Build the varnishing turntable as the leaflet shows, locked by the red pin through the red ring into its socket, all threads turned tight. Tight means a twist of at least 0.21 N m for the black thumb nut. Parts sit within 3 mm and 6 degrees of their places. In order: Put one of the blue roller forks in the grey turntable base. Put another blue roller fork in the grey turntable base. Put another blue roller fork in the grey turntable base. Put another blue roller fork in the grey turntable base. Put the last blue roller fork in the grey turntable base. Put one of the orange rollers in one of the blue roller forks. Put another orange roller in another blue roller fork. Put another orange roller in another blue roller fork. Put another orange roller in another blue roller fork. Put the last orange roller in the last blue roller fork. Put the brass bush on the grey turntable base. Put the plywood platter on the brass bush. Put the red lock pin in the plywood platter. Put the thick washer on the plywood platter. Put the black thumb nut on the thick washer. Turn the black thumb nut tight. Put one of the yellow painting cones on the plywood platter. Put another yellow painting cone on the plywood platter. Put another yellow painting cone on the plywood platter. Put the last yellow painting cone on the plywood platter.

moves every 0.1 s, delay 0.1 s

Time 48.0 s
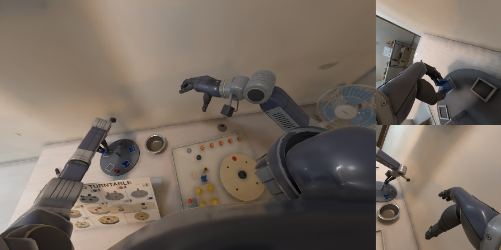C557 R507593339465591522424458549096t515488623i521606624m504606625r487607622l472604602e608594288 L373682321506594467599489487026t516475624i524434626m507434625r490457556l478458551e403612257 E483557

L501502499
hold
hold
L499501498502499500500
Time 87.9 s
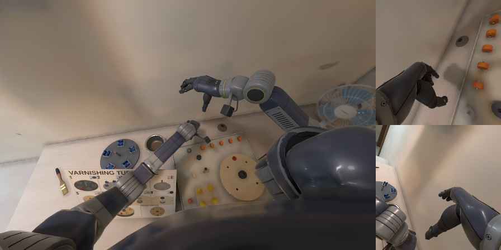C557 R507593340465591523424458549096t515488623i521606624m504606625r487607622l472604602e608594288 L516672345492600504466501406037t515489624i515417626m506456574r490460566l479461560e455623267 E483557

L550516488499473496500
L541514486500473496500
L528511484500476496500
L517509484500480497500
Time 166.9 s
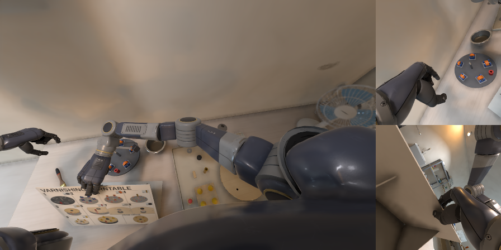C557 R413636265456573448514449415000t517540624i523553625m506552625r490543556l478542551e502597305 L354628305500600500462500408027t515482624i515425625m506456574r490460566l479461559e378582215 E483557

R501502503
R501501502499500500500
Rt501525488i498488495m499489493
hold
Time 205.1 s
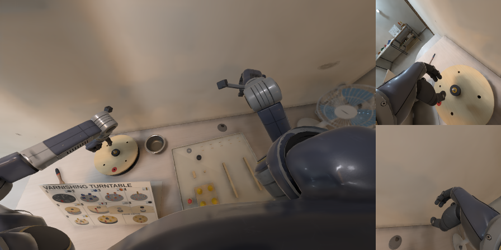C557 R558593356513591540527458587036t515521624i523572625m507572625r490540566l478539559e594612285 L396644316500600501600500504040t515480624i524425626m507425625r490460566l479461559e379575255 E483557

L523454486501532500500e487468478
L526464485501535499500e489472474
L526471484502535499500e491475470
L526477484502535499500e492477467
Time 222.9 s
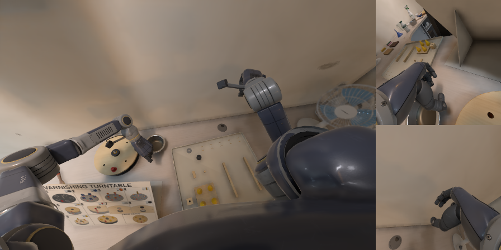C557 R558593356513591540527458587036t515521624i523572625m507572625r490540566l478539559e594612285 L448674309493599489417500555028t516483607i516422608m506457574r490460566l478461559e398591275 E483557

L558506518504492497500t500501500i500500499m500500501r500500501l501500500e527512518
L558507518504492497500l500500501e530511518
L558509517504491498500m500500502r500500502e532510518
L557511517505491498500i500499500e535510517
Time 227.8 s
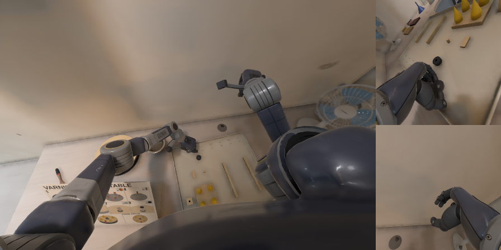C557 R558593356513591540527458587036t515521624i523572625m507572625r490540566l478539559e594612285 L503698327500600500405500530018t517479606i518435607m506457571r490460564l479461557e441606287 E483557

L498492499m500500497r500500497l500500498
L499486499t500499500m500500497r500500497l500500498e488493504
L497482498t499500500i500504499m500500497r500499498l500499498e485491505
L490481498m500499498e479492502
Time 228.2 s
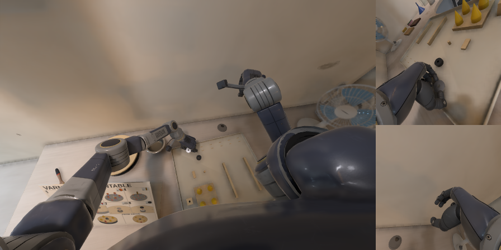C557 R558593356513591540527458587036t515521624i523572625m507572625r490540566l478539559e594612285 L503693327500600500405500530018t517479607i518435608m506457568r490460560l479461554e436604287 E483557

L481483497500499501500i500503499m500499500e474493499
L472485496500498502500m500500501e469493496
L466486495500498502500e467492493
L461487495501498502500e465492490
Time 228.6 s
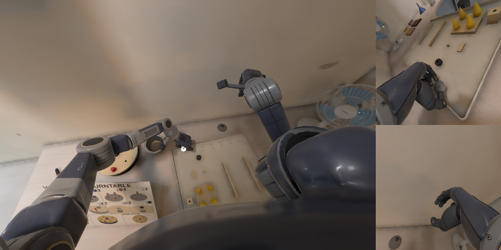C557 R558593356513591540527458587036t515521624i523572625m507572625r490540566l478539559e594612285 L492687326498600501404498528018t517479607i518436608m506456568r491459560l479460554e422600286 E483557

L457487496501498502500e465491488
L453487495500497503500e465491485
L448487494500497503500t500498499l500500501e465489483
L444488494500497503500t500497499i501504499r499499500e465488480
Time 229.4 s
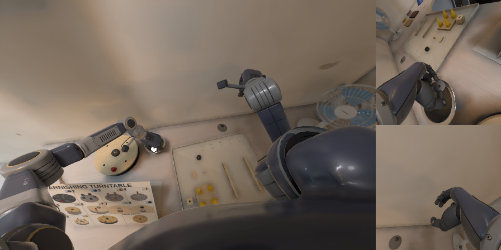C557 R558593356513591540527458587036t515521624i523572625m507572625r490540566l478539559e594612285 L445676322488599503402488518018t517478608i518435609m506455566r490458559l478459553e392591268 E483557

L440490494500497504500e480488478
L439491494500496504500t499498498e483488480
L440492494500496504500t499499498i500504498m500500501l501500501e486490482
L441492494500497504500m500500502r500500501l501501501e489492484
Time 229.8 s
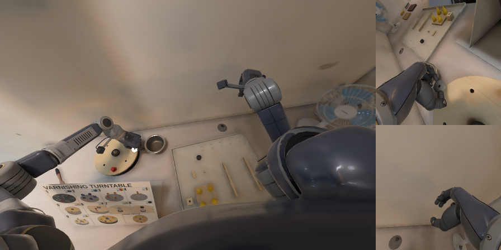C557 R558593356513591540527458587036t515521624i523572625m507572625r490540566l478539559e594612285 L419673320483598503402483513018t517478607i518435609m506456565r490458558l478459553e384586258 E483557

L444494494500497503500t499499499r500501502l501501502e491492487
L452495495500497503500i501505498m500500502e494493492
L462498496500497503500e497496496
L476503498e500500499
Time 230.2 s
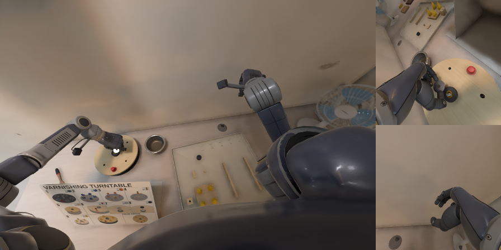C557 R559593356513591540527458587036t515521624i523572625m507572625r490540566l478539559e594612285 L398671318479598502403479508018t517478607i518435608m506456568r490459560l479460554e381583254 E483557

L488507498
L497506499
L500502499500500501500
hold
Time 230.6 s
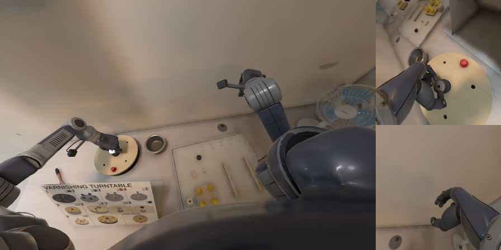C557 R559593356513591540527458587036t515521624i523572625m507572625r490540566l478539559e594612285 L394673317478598502403478508018t517478607i518435608m506456568r490459560l479460555e382584254 E483557

hold
L500499499
hold
hold
L501499500
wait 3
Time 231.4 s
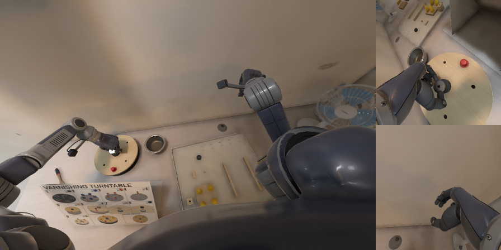C557 R558593356513591540527458587036t515521624i523572625m507572625r490540566l478539559e594612285 L394673317478597502403478508018t517478607i518435608m506456568r490459560l479460555e382584254 E483557

L501500499497499500500
L502500500493498501500
L503500501489498501500
L502500501487497501500
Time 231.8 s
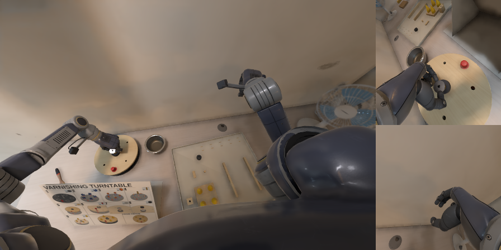C557 R559592356513591540527458587036t515521624i523572625m507572625r490540566l478539559e594612285 L395673318477597492403478508018t517478607i518435608m506456568r490459560l479460555e384584260 E483557

L502500501488497501500
L502500500491498501500
L502502499495499501500
L501505498
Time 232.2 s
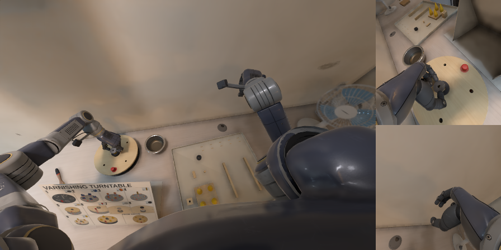C557 R558593356513591540527458587036t515521624i523572625m507572625r490540566l478539559e594612285 L395674317476595478403478508018t517478607i518435608m506456568r490459560l479460555e389585267 E483557

L500505498
L500503499
L499502500500500499500
L498501500500500497500
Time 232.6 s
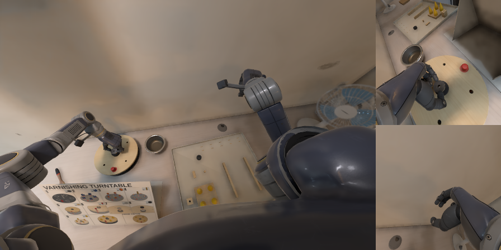C557 R559593356513591540527458587036t515521624i523572625m507572625r490540566l478539559e594612285 L395675317477595477403478508018t517478607i518435608m506456568r490459560l479460555e390586268 E483557

L498501499500500492500
L498501499499500487500
L499502499499500486500
L500503499499500489500
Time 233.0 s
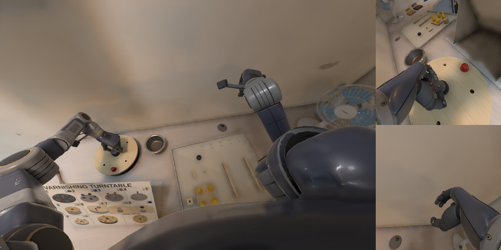C557 R559593356513591540527458587036t515521624i523572625m507572625r490540566l478539559e594612285 L395676317492597476400494508018t517479607i518435608m506456568r490459560l479460555e396590273 E483557

L501504498500500494500
L502504497
hold
hold
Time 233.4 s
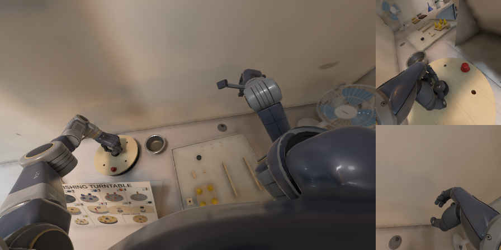C557 R559593356513591540527458587036t515521624i523572625m507572625r490540566l478539559e594612285 L395678317498597476400500508018t516479607i518436608m506456568r490459560l479460555e402593277 E483557

L501499498
hold
hold
L501501498
L502502497
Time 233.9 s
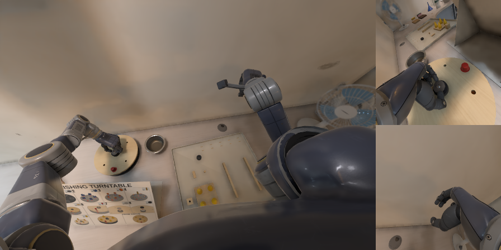C557 R559593356513591540527458587036t515521624i523572625m507572625r490540566l478539559e594612285 L395679317498597476400499508018t516479607i518436608m506456568r490459560l479460555e402593278 E483557

L502501497
hold
hold
Lt501497498
Lt501498499
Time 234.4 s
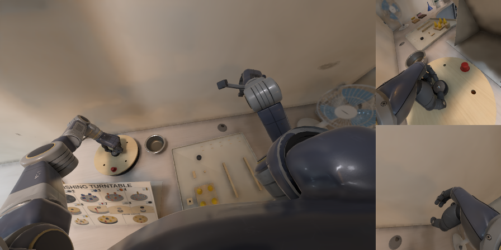C557 R559593356513591540527458587036t515521624i523572625m507572625r490540566l478539559e595612285 L395679317498597476400499508018t516479607i518436608m506456568r490459560l479460555e402593277 E483557

Lt500499500i500501500
Lt500501500i500499500
Lt499502500i500497500
Lt498504500i500496500
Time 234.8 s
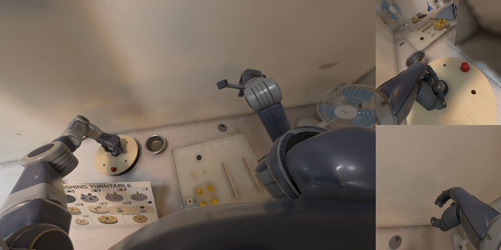C557 R559593356513591540527458587036t515521624i523572625m507572625r490540566l478539559e594612285 L395679317498597476400499508020t516480608i518435608m506456568r490459560l479460555e402593277 E483557

Lt499505500i500495500
Lt500505501i499490499m500500503r500500502l500500502
Lt501501499m500501505r500502503
Lt501498499r500502503
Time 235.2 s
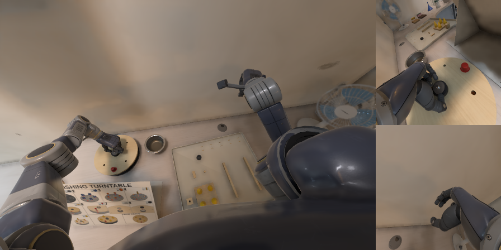C557 R558593356513591540527458587036t515521624i523572625m507572625r490540566l478539559e594612285 L395679317498597476400499508029t515486608i517426608m506456570r490459561l479460556e402593277 E483557

Li499498500m500500503r500501503l500500502
hold
Ll500500502
Lm500500501r500499501
L500497499r500499501l500501501
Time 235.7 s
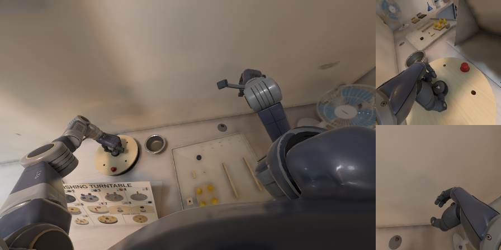C557 R558593356513591540527458587036t515521624i523572625m507572625r490540566l478539559e594612285 L395679317498597476400499508028t516483607i516423607m506456574r490460565l478460559e402593277 E483557

L500495499
L500490499
L501485499
L501477498e479485487
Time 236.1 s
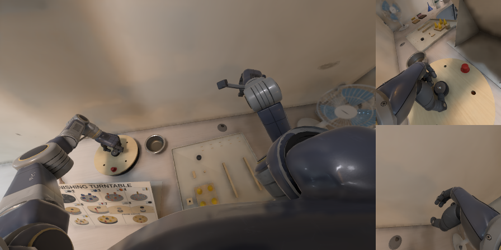C557 R559593356513591540527458587036t515521624i523572625m507572625r490540566l478539559e594612285 L395675317497597476400499508028t516483607i516423607m506457574r490460566l478461559e398591274 E483557

L501471498
L500473498
L501481498
L501490499
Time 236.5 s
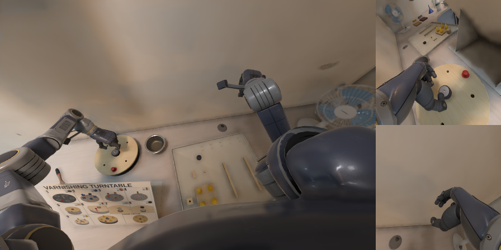C557 R559593356513591540527458587036t515521624i523572625m507572625r490540566l478539559e594612285 L395665317497597477400499508028t516483607i516423607m506457574r490460566l478461559e390585269 E483557

hold
hold
hold
hold
L500499498
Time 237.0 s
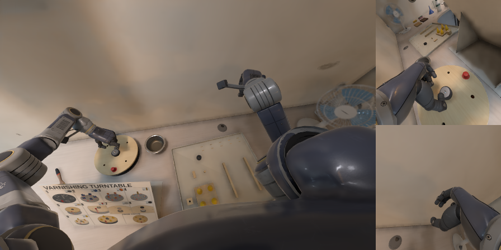C557 R559593356513591540527458587036t515521624i523572625m507572625r490540566l478539559e594612285 L395665317498597476400499508028t516483607i516423607m506457574r490460566l478461559e390585269 E483557

Lt500500501i500499503
Lt501504508i500493511m499499512
Lt502514515i502483516m499486534
Lt499523514i505477512m499456546
Lt498522508i507482505m501443535
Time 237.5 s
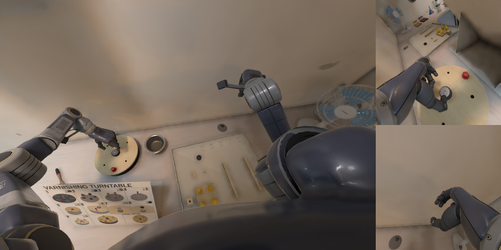C557 R559593356513591540527458587036t515521624i523572625m507572625r490540566l478539559e594612285 L395665317498597476400499508060t517498622i518403624m505441611r490460566l478461559e390585269 E483557

Lt501514501i504494501m501459514
Lt499506499i503497499m501478501
Lm501491499
Li501498500
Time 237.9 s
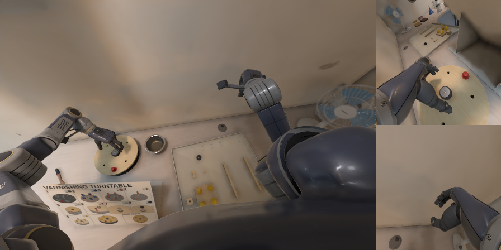C557 R559593356513591540527458587036t515521624i523572625m507572625r490540566l478539559e594612285 L395665317498597476400499508096t515511623i523395624m506396625r490460566l478461559e390585269 E483557

Lm500498500
hold
hold
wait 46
L507500501501501500500t500492501i500507501m500504500
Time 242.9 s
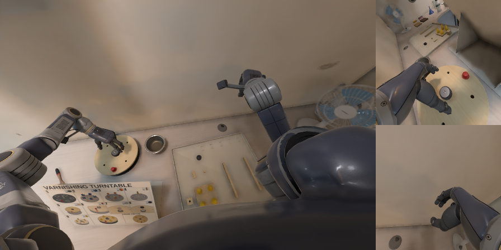C557 R559593356513591540527458587036t515521624i523572625m507572625r490540566l478539559e594612285 L395665317498597476400499508096t515512623i523394624m506394625r490460566l478461559e390585269 E483557

L515501503501502500500t500484501i500515501m500512500
L524503504501503500500t500485501i500514501m500512500
L533504506502503499500t500488500i500511500m500512500e503502504
L543505508503504499500i500510500m500512500e504501506
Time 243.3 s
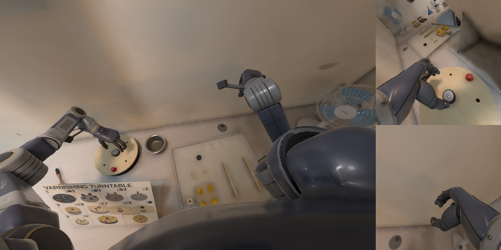C557 R559593356513591540527458587036t515521624i523572625m507572625r490540566l478539559e594612285 L403666319497597478401499511074t515496624i523410626m506406625r490460566l478461559e390586269 E483557

L551506509503506500500t500493500i500503500m500511500
L557507508503507499500t500496500i500504500m500505500
L560508506503507499500i500501500m501500500l501500500
L561508504504506499500t500494500i500504500m500501500r500500498l501500499e515506514
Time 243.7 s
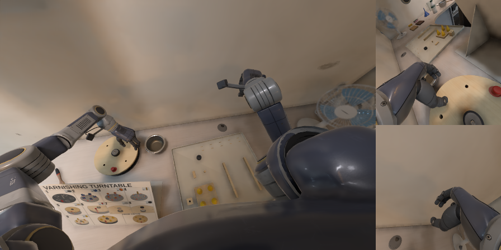C557 R558593356513591540527458587036t515521624i523572625m507572625r490540566l478539559e594612285 L425669323496598482402500520057t515489624i523417626m506417625r490460566l478461559e395588273 E483557

L561508503504506499500t500499500i501500500r500500501l501500500
L560508501504507499500t500495500i500503500m500504500r500500499l500500499
L560508499503507498500t500502500i500499500m500501500r500500501l500500501e524509516
L560508498503506498500e525507516
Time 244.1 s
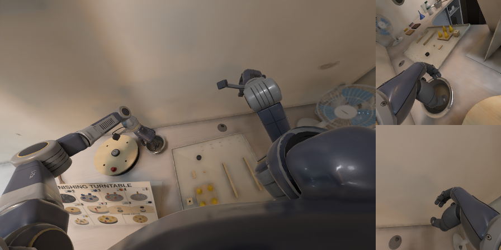C557 R558593356513591540527458587036t515521624i523572625m507572625r490540566l478539559e594612285 L452673324496599487405500530051t515485624i524419626m506419625r490460565l479461559e403591280 E483557

L560509495504506499500i500499500e527507517
L560509493504507499500e530507516
L560508492504507498500t500501500e533508515
L559509490504507498500e535509513
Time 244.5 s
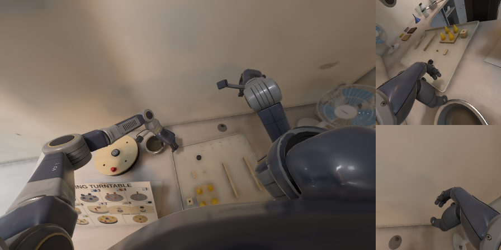C557 R558593356513591540527458587036t515521624i523572625m507572625r490540566l478539559e594612285 L478677323496600492408499539054t515488624i524418626m506418625r490460566l479461560e416594287 E483557

L558510488503507498500e538508512
L556510487503506498500e539507510
L553509487503506498500e539506507
L544509487503505498500e534506504
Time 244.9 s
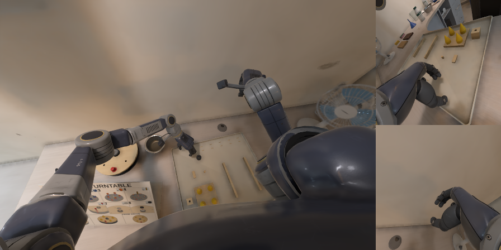C557 R558593356513591540527458587036t515521624i523572625m507572625r490540566l478539559e594612285 L504681318498600497413500548055t515488624i524418626m506418625r490460566l479461560e433597291 E483557

L535508488503504498500
L523507492502503498500
L514506495501502499500
L506504497
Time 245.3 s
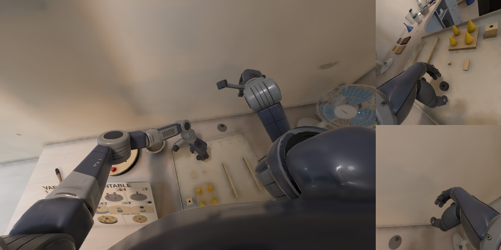C557 R558593356513591540527458587036t515521624i523572625m507572625r490540566l478539559e594612285 L517685315500600500416500553055t515488624i524418626m506418625r490460566l479461560e443599291 E483557

hold
hold
hold
hold
hold
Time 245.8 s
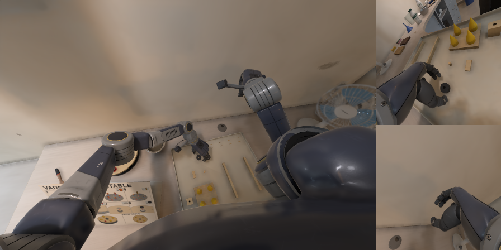C557 R558593356513591540527458587036t515521624i523572625m507572625r490540566l478539559e594612285 L518686314500600500416500554055t515488624i524418626m506418625r490460566l479461560e443600291 E483557

hold
L499499498
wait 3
L499505500t500495500i500505500m500505500
L499510500
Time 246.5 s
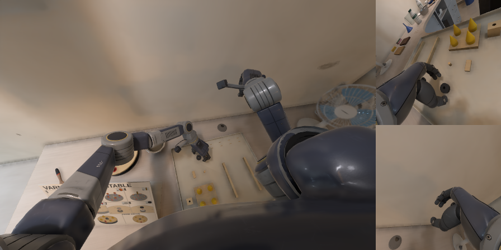C557 R558593356513591540527458587036t515521624i523572625m507572625r490540566l478539559e594612285 L518686314500600500416500554054t515488624i524418626m506418625r490460566l479461560e444600291 E483557

L499512499t500495500i500505500m500505500
L500512499t500496500i500506500m500505500
L499510499t500496500i500506500m500505500
L499507498t500496500i500506500m500505500
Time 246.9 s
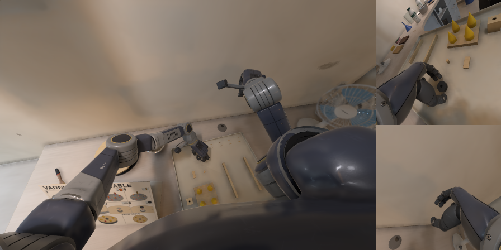C557 R558593356513591540527458587036t515521624i523572625m507572625r490540566l478539559e594612285 L518692314500600500416500554041t515482624i524426626m506426625r490460566l479461560e447603289 E483557

L499503499t500496500i500506500m500505500
Lt500496500i500506500m500505500
Lt500496500i500507500m500505500
Lt500495500i500507500m500505500
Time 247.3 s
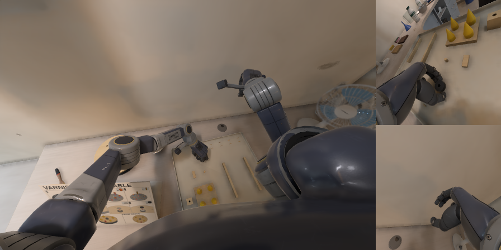C557 R558593356513591540527458587036t515521624i523572625m507572625r490540566l478539559e594612285 L518693314500600500416500554028t515477625i524435626m506433625r490460566l479461560e448603289 E483557

Lt500499500i500502500m500505500
Lt500495499i499504499m500502499
Lt501486497i499507498m500504498r500500498l500500498
L499499499t502479494i499510496m500507496r500500497
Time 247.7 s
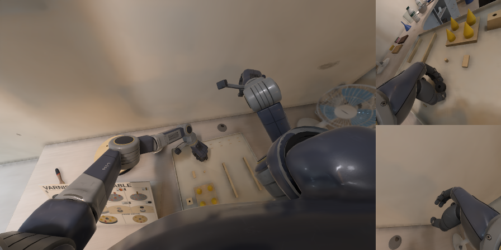C557 R558593356513591540527458587036t515521624i523572625m507572625r490540566l478539559e594612285 L518693314500600500416500554026t515477625i524436626m506435626r490460566l479461560e448603289 E483557

L499493499t502479494i499511496m499509496r500500497l501500497
L496487499501499500500t502478494i498512496m499510496r500500497
L484486500501495500500t502479494r500500497l501499497e472493503
L470487500501491501500r500500497e458493500
